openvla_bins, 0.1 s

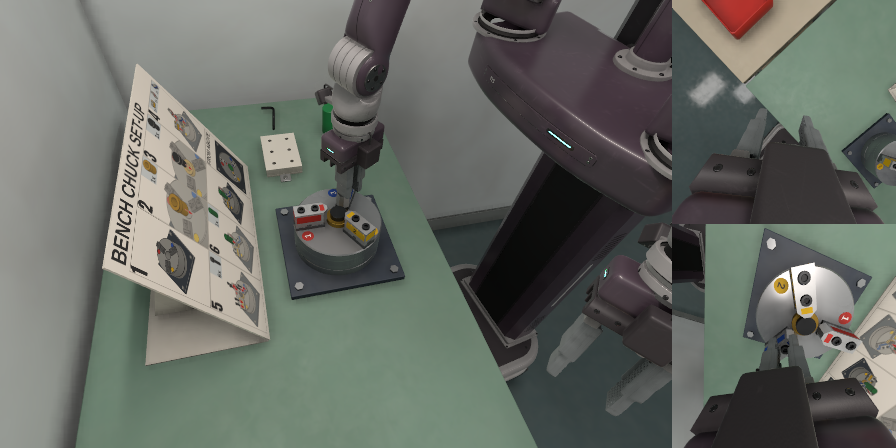R 24 -67 699, -3 63 77, -73 51 -45, 16. L 252 154 396, -26 80 55, -78 -51 37, 48. Base. Camera 624, 4 -63 -77

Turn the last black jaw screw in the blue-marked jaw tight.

128 128 128 127 148 153 0 128 128 128 128 128 128 130 128 128 128
